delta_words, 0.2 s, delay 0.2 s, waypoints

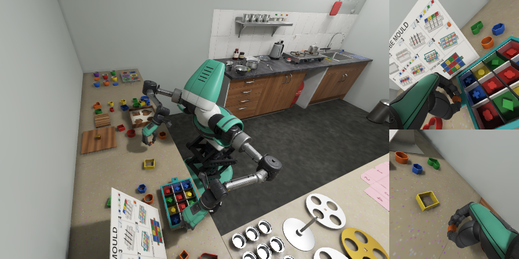R -221 779 787, 0 100 1, -81 1 -59, 10, tips 15 34 124, 24 58 125, 6 60 125, -10 43 56, -22 42 51. L 36 787 324, 4 100 -5, 91 -1 41, 11, tips 15 -32 124, 23 -58 125, 6 -59 125, -10 -43 56, -22 -42 51. Base. Camera 854, 4 64 77, 100 -7 0

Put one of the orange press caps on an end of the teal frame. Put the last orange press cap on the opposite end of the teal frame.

R right 0 close 10t502521492i498490496m499489495r500500500l501499501 L down 7 away 1 tipaway 1 close 11t501481493i499509497m500510495r500500500l500500500 B500500500
